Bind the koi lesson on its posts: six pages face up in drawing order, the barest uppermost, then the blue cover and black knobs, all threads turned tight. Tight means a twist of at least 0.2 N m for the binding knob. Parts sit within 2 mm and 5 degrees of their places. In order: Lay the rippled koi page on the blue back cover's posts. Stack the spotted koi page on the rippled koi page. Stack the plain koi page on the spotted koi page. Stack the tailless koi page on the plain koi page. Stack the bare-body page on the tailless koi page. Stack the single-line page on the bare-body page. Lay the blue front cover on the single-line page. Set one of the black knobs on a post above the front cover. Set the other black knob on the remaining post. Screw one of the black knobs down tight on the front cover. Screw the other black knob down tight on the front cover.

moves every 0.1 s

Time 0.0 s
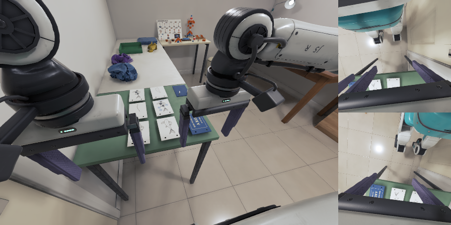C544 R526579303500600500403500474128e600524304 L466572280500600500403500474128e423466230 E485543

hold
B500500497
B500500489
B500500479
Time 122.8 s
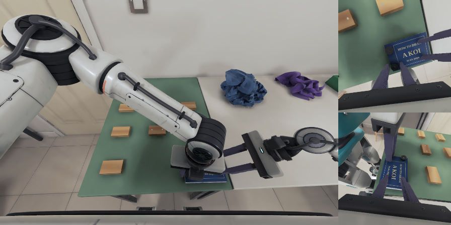C550 R542620284432573499499500600044e636541234 L517620277500600500600500496038e452524302 E500550

L501500500500445501500
L501501500500446501500e505494498
L500501500500446500500
L499500500500445500500
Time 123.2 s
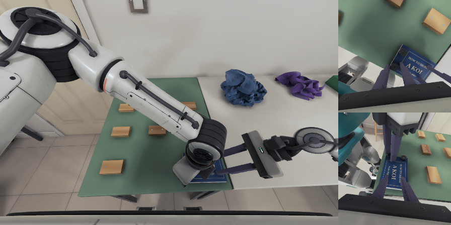C550 R542620284432573499499500600044e636541235 L517620277500600500570500571038e453522301 E500550

L500500501500445500500e501496499
L501500501500446500500
L501500500500446500500
L500500500500445500500e503494498
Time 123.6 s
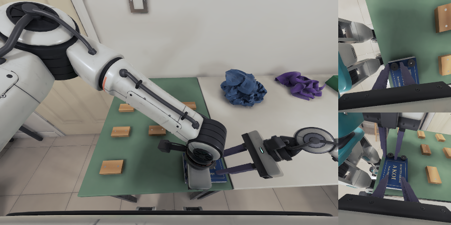C550 R542620284432573499499500600044e636541234 L517620277500600500494500600038e453521301 E500550

L500500500499445501500
L500500500499445500500
L500501500500445500500e503493498
L500500500500446500500
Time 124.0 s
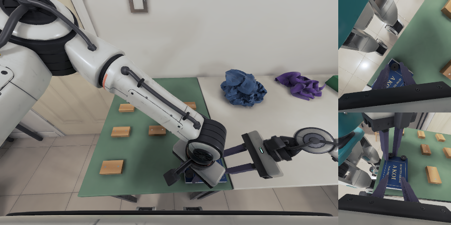C550 R542620284432573499499500600044e636542234 L517621277500600500422500562038e454518300 E500550

L500500500500446500500
L500500500500445500500e503493497
L500500500500445500500
L500500501500446500500e505492496
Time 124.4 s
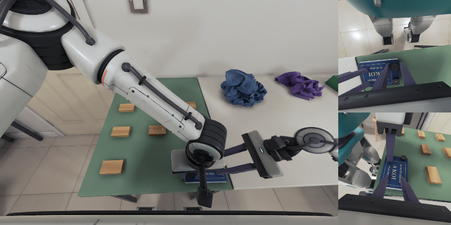C550 R542620284432573499499500600044e636541234 L517620277500600500401500484038e456515299 E500550

L500500501499447500476
L500500500499451500500
L500500500500459500500e504492496
L500500500500476500500
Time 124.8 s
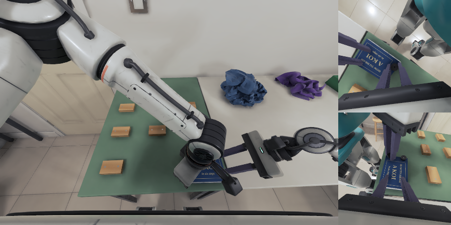C550 R542620284432573499499500600044e636541234 L517620277500600500433500426025e457512297 E500550

L500500500500492500500
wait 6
L500500499
hold
hold
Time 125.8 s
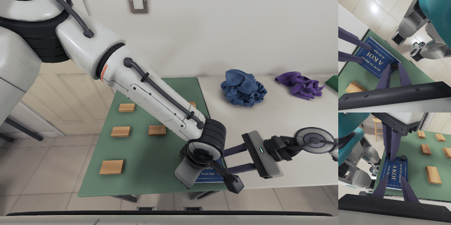C550 R542620284432573499499500600044e636541234 L517620277500600500435500424025e457511297 E500550

L500500499500523500500
L500501499500546500500
L500501499500554500500e496508504
L500501499500555500500
